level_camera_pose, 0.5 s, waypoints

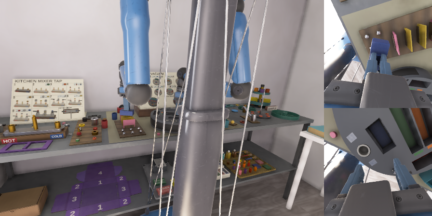R 127 296 973, 1 100 0, 51 0 86, 68. L -187 268 912, 0 100 0, 11 0 99, 9. Base. Camera 422, 1 28 96, 100 -4 0
R532574493501600500551500586068 L453567478500600500511500599009 B500500500

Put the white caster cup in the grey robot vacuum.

R532574493501600500488500599068 L453567478500600500511500599000
